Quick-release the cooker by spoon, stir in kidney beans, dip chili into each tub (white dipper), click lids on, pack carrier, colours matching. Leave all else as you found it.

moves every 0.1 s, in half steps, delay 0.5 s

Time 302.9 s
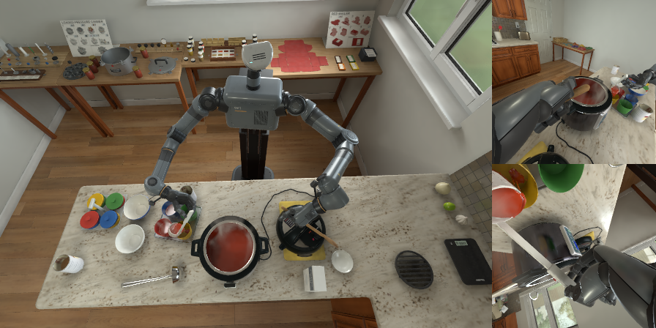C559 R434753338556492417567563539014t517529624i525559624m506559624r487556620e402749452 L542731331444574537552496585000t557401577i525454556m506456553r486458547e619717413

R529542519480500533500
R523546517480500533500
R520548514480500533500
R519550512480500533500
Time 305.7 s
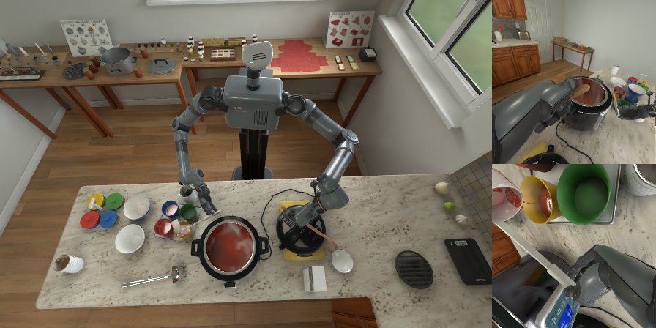C559 R455790350560500420487599490014t517529624i525559624m506559624r487556620e404756474 L542731331444574537552496585000t557401577i525454556m506456553r486458547e619717413

hold
hold
hold
hold
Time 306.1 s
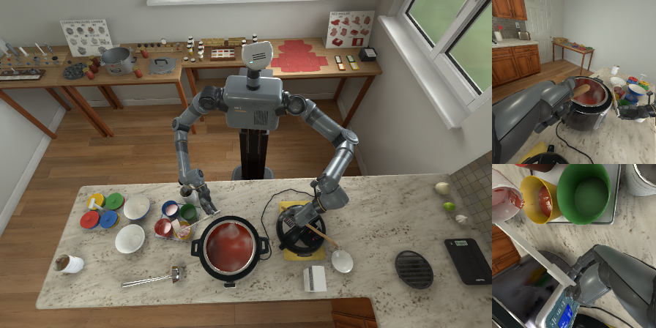C559 R455790350560500420487599490014t517529624i525559624m506559624r487556620e404756474 L542731331444574537552496585000t557401577i525454556m506456553r486458547e619717413

hold
hold
hold
hold
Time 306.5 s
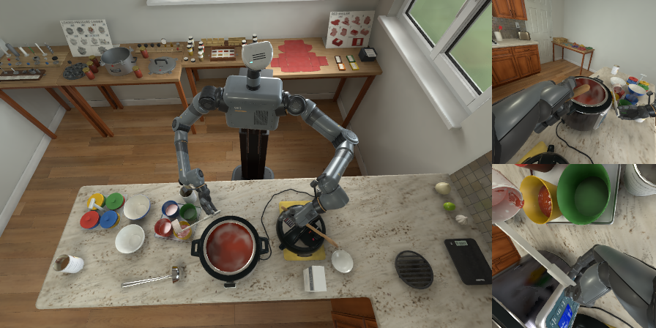C559 R455790350560500420487599490014t517529624i525559624m506559624r487556620e404756474 L542731331444574537552496585000t557401577i525454556m506456553r486458547e619717413

hold
Ri498479490r499500500
hold
hold
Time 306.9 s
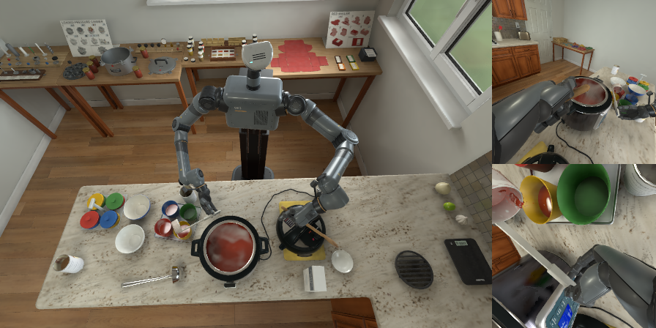C559 R455790350560500420487599490014t517529624i525559624m506559624r487556620e404756474 L542731331444574537552496585000t557401577i525454556m506456553r486458547e619717413

hold
hold
hold
hold
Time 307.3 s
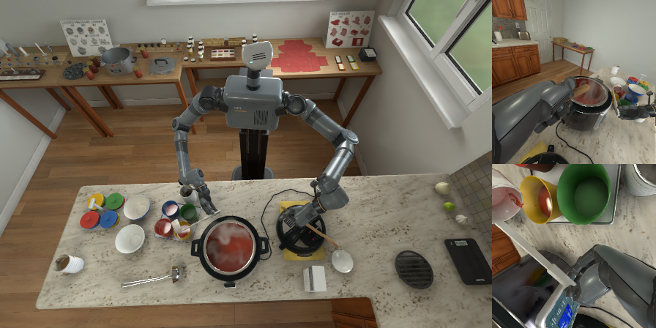C559 R455790350560500420487599490014t517529624i525559624m506559625r487556620e404756474 L542731331444574537552496585000t557401577i525454556m506456553r486458547e619717413

hold
hold
hold
hold
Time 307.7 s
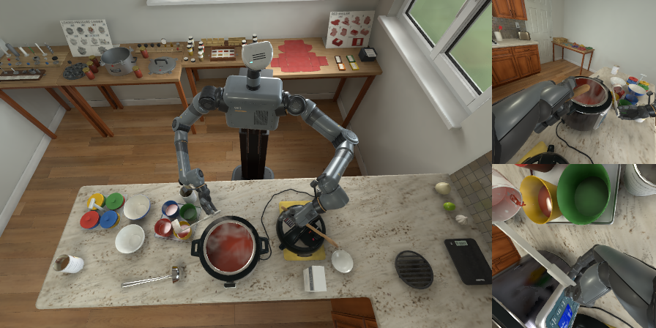C559 R455790350560500420487599490014t517529624i525559624m506559624r487556620e404756474 L542731331444574537552496585000t557401577i525454556m506456553r486458547e619717413

hold
hold
hold
hold
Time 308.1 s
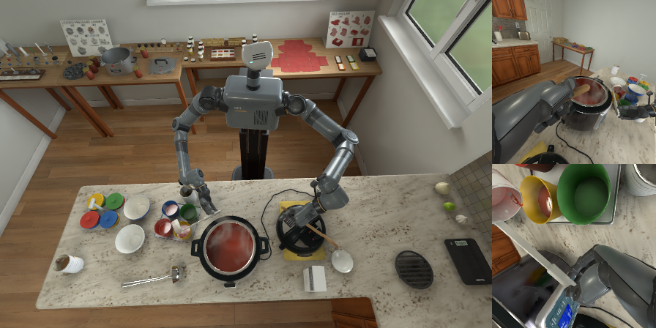C559 R455790350560500420487599490014t517529624i525559624m506559625r487556620e404756474 L542731331444574537552496585000t557401577i525454556m506456553r486458547e619717413

hold
hold
hold
hold
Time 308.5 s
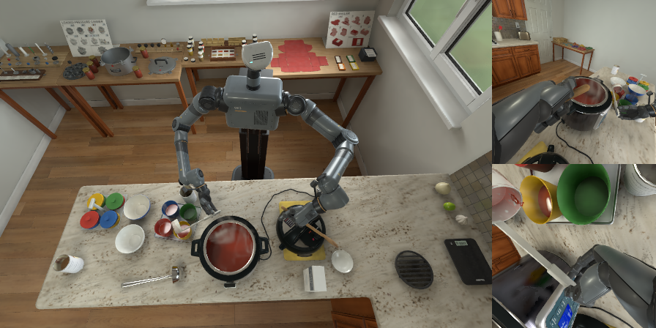C559 R455790350560500420487599490014t517529624i525559624m506559625r487556620e404756474 L542731331444574537552496585000t557401577i525454556m506456553r486458547e619717413

hold
hold
hold
hold
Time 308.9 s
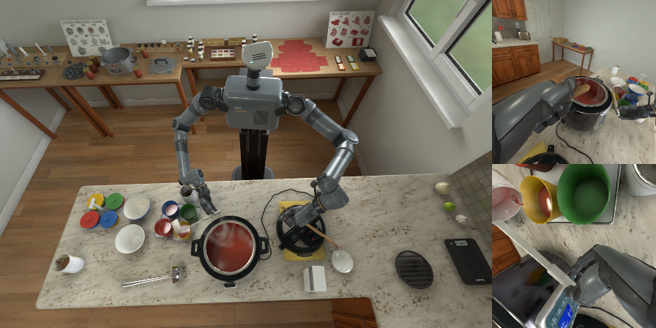C559 R455790350560500420487599490014t517529624i525559624m506559624r487556620e404756474 L542731331444574537552496585000t557401577i525454556m506456553r486458547e619717413

hold
hold
hold
Rr499500500
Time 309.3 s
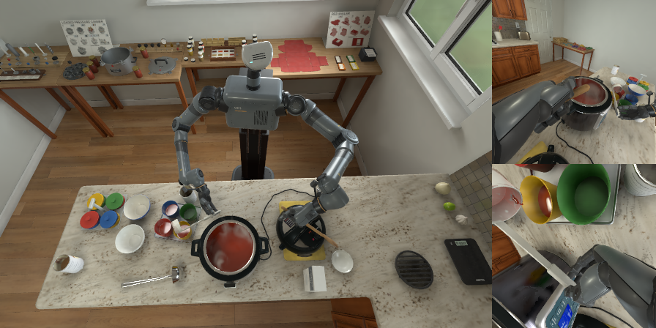C559 R455790350560500420487599490014t517529624i525559624m506559624r487556620e404756474 L542731331444574537552496585000t557401577i525454556m506456553r486458547e619717413

hold
hold
Rm500487494r499500501
R500498500r499500501
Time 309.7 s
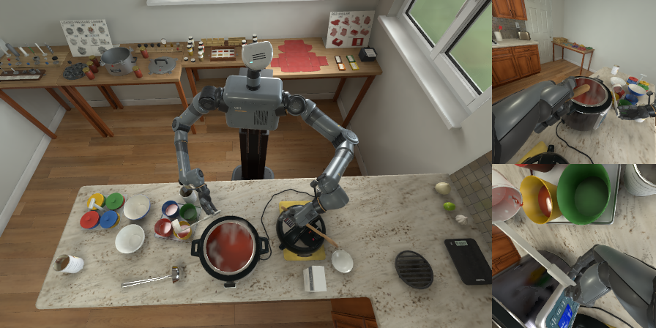C559 R455790350560500420487599490014t517529624i525559624m506559625r487556620e404756474 L542731331444574537552496585000t557401577i525454556m506456553r486458547e619717413

R495484498505500492500
R486464492513500478500r499499500
R483452489518500470500
R483446489520500467500
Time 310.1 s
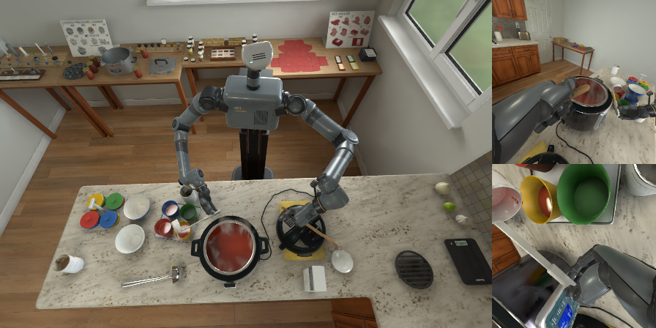C559 R455790350560500420487599490014t517529624i525559624m506559625r487556620e404756474 L542731331444574537552496585000t557401577i525454556m506456553r486458547e619717413

R484448491518500470500
R483448489518500470500
R485448489518500470500
R486446490518500468500
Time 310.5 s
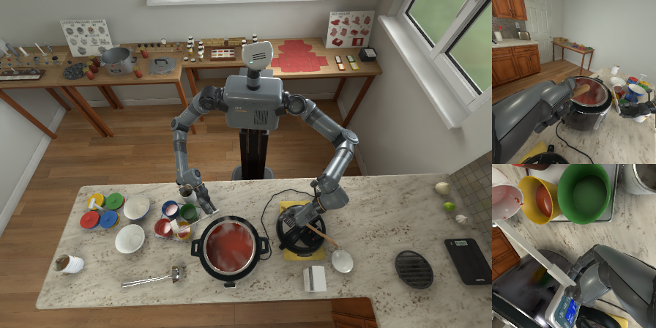C559 R453785349560499420497600497014t517529624i525559624m506559625r487556621e403754473 L542731331444574537552496585000t557401577i525454556m506456553r486458547e619717413

R491438488516500468500
R501428485517502470500
R509414479515504471500
R519404478513506472500e501492463
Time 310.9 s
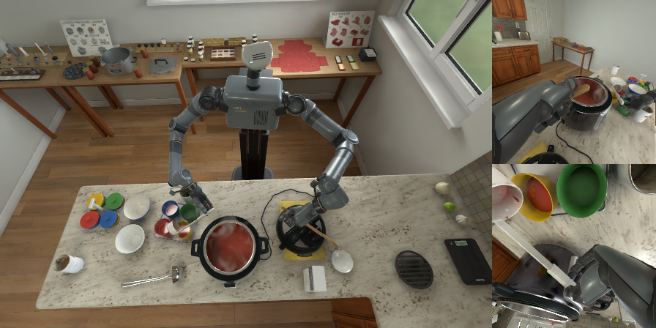C559 R449773347559497419521597512014t517529624i525559624m506559625r487556621e401752469 L542731331444574537552496585000t557401577i525454556m506456553r486458547e619717413

R523400476511506472500m500487493r499499500
R523398476511508472500
R526400473511508472500
R529402470513508472500t505535485r499498500
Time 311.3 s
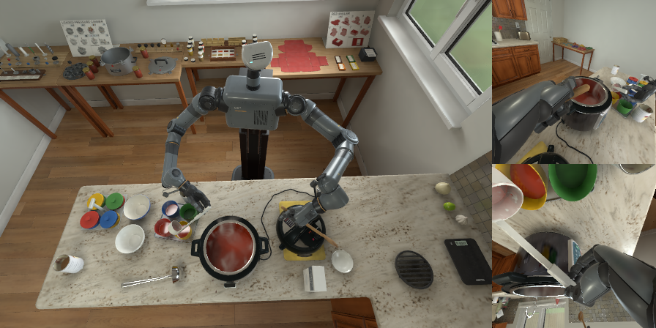C559 R448759344557494418543587524014t517529624i525559624m506559625r487556621e400751464 L542731331444574537552496585000t557401577i525454556m506456553r486458547e619717413

R533406464513510472500
R538410458513512474500
R542416452515514473500
R547422448515514473500r499498499
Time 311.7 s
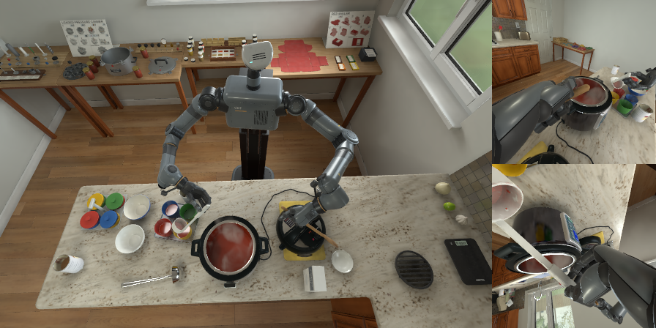C559 R453737339551490415561574528014t517529624i525559624m506559625r487556621e400748455 L542731331444574537552496585000t557401577i525454556m506456553r486458547e619716413

R551434442516514475500
R553450437518514474500
R556470427518516474500
R558490422521516475500r499499500
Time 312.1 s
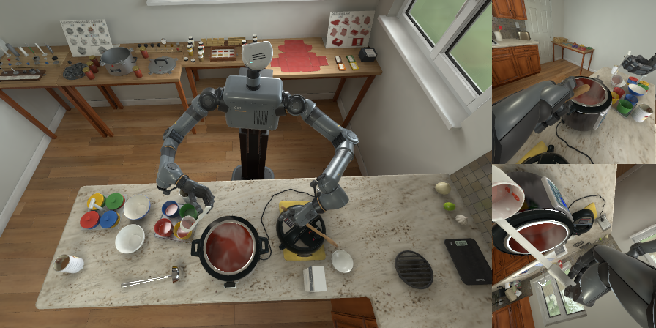C559 R460718330542490410577556530014t517529624i525559624m506559625r487555621e401743443 L542731331445574537552496585000t557401577i525454556m506456553r486458547e619716413

R561504417521514475500
R560510415521514475500
R544512441514510482500
R519506476
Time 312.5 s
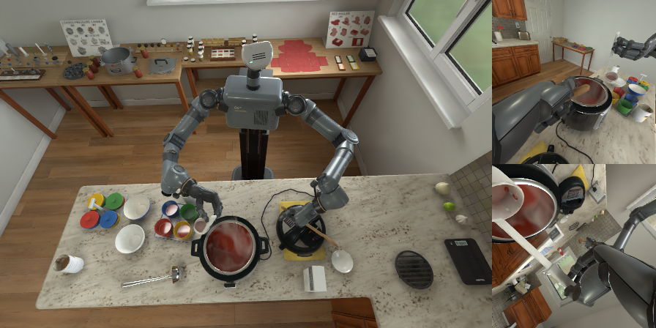C559 R470705317531495405589536527014t517529624i525559624m506559625r487555621e406736428 L542731331445574537552496585000t557401577i525454556m506456553r486458547e619716413

hold
hold
hold
R500502500502500499500
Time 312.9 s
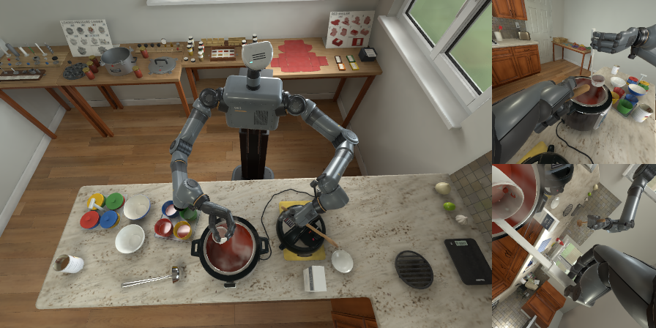C559 R482705299521505402597515521014t517529624i525559624m506559625r487555621e419731414 L542731331445574537552496585000t557401577i525454556m506456553r486458547e619716413

hold
R502500499
hold
R499500503
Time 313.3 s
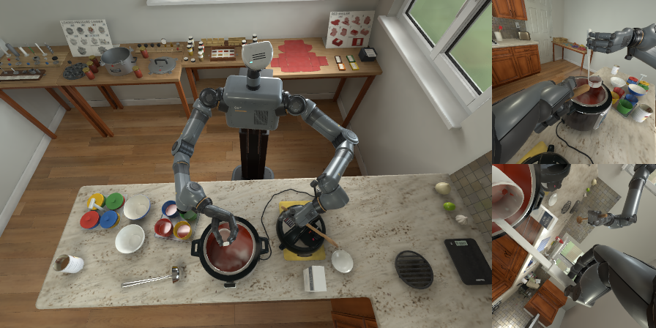C559 R483706298520505402597513520014t517529624i525559624m506559625r487555621e422731412 L542731331444574537552496585000t557401577i525454556m506456553r486458547e619716413

R503530497504500505500
R512570487513500512500e516508496
R516592481516500515500e521506492
R521596481516500515500
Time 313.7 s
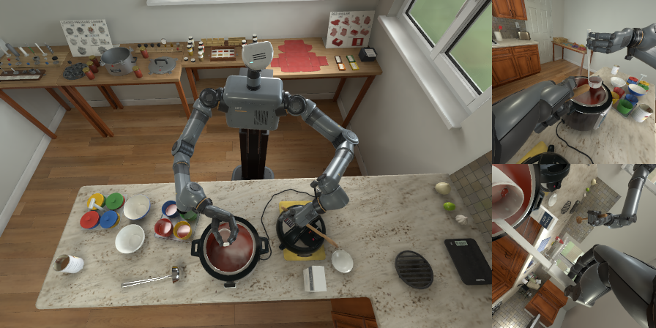C559 R483706297520506402597513520014t517529624i525559624m506559625r487555621e422731412 L542732331444574537552496585000t557401577i525454556m506456553r486458547e619716413

R516594485516500515500
R514590491516500513500
R504578499510500509500
R496570506
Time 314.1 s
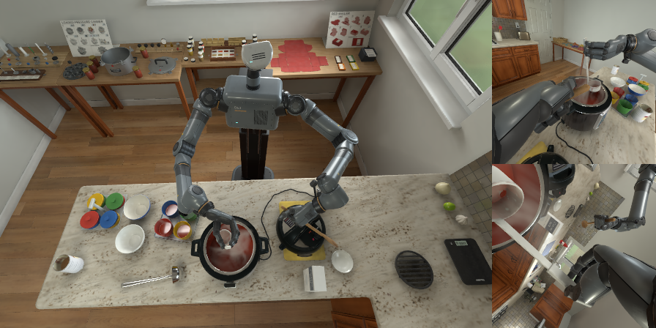C559 R485716296519513403596517521014t517529624i525559624m506559625r487555621e423731412 L542731331445574537552496585000t557401577i525454556m506456553r486458547e619717413

R489566511
R488562513
R492550512502500499500
R496538506
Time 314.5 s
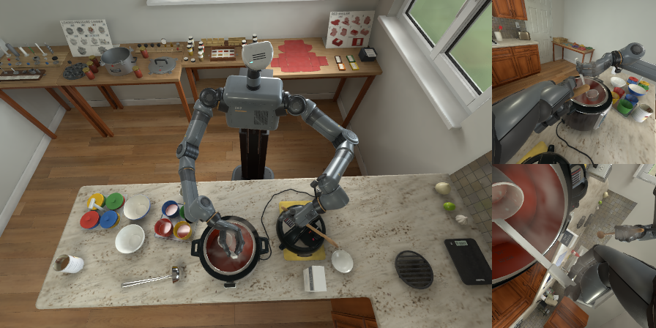C559 R488737292517525405594524523014t517529624i525559624m506559625r487555621e427732410 L542731331444574537552496585000t557401577i525454556m506456553r486458547e619716413

R501522502
R501508502
R499498503498500501500
R495496504497500499500
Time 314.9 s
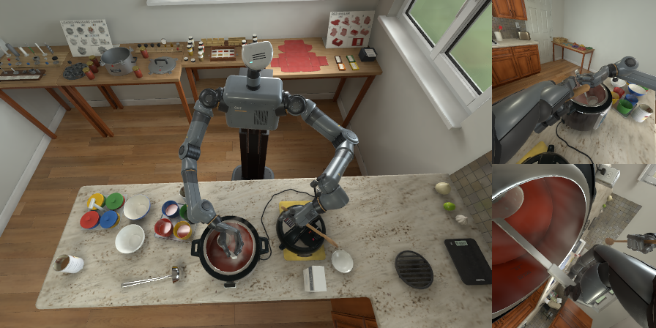C559 R486750294517526405594524524014t517529624i525559624m506559625r487555621e428738413 L542731331444574537552496585000t557401577i525454556m506456553r486458547e619716413

R493496505497500497500
R493496505497500497500
R494496507497500497500
R495496508496500495500
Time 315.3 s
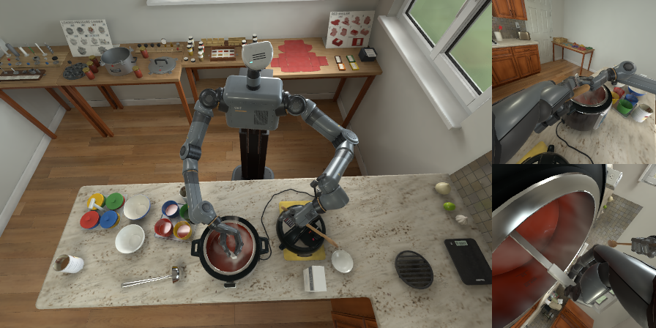C559 R486755295517527405594524524014t517529624i525559624m506559625r487555621e429741415 L542731331444574537552496585000t557401577i525454556m506456553r486458547e619716413

R493496509494500496500
R491496510494500496500
R490494512493500494500
R488494513493500492500
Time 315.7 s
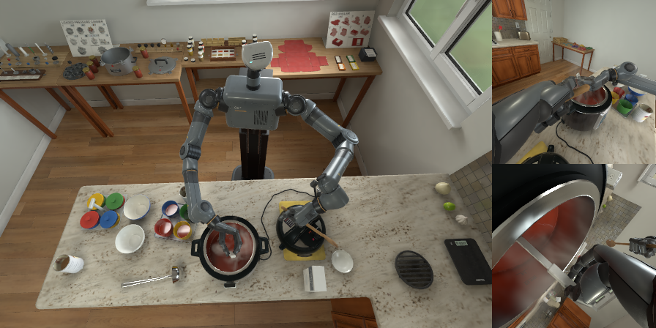C559 R484754296517524405595523523014t517529624i525559624m506559625r487554621e428742416 L542731331444574537552496585000t557401577i525454556m506456553r486458547e619716413

R489496515491500493500
R489496515491500493500
R491478510494500496500
R496456501
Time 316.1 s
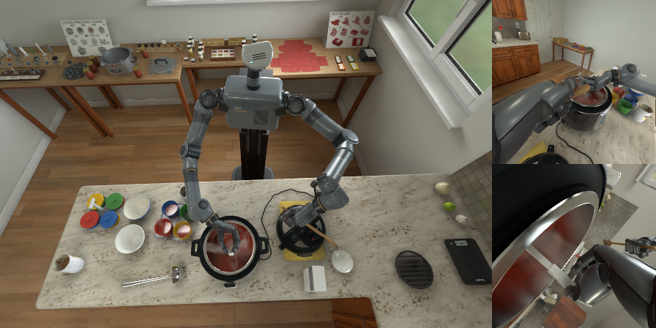C559 R483753298518520404595520522014t517529624i525559624m506559625r487554621e427745419 L542731331444574537552496585000t557401577i525454556m506456553r486458547e619716413

R505432492503500501500
R514416486506500504500
R520404480507500508500e491436454
R523400476509500507500
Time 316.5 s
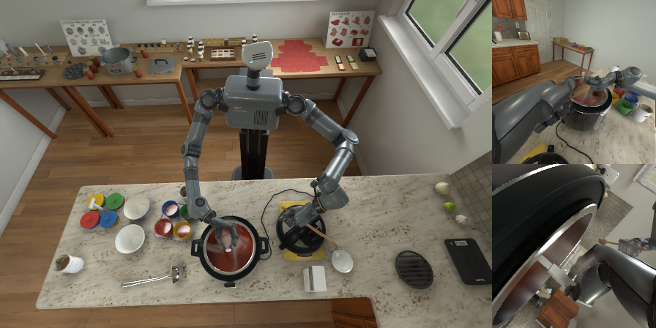C559 R480752301519513403596516521014t517529624i525559624m506559625r487555621e426749423 L542731331444574537552496585000t557401577i525454556m506456553r486458547e619716413

R526400473509500507500
R525400471510500509500
R524412474507500508500
R522430479504500505500t503535486r499499500
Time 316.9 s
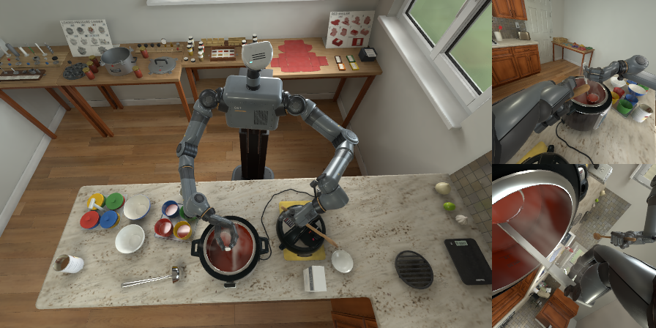C559 R482737299519515403596518522014t517529624i525559624m506558624r487554621e423743419 L542731331444574537552496585000t557401577i525454556m506456553r486458547e619716413

R507452495496500495500
R488464513486500486500
R472480528478500481500
R465486537472500476500
